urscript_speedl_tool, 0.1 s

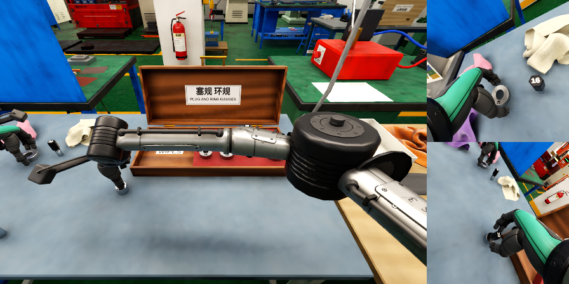R -251 395 304, 0 100 0, -64 0 77, 34, tips 15 23 124, 24 71 125, 6 72 126, -10 40 66, -21 39 60. L -605 430 436, 0 100 0, 47 0 -88, 66, tips 15 -7 125, 24 -87 125, 6 -87 125, -10 -40 66, -21 -39 60. Base. Head 0 33. Camera 449, 0 66 75, 100 0 0

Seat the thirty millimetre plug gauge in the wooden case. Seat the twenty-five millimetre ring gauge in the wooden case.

speedl(in_tool([-0.004, -0.007, 0.006, 0.00, 0.00, 0.00]), a=5) # right
rq_move(165) # right
set_thumb([0.000, 0.000, 0.000]) # right
set_index([0.000, 0.000, 0.000]) # right
set_middle([0.000, 0.000, 0.000]) # right
set_ring([0.000, 0.000, 0.000]) # right
set_little([0.000, 0.000, 0.000]) # right
speedl(in_tool([0.000, 0.000, 0.000, 0.00, 0.00, 0.00]), a=5) # left
rq_move(80) # left
set_thumb([0.000, 0.000, 0.000]) # left
set_index([0.000, 0.000, 0.000]) # left
set_middle([0.000, 0.000, 0.000]) # left
set_ring([0.000, 0.000, 0.000]) # left
set_little([0.000, 0.000, 0.000]) # left
set_base([0.000, 0.000, 0.00])
set_head([0.00, 0.00])
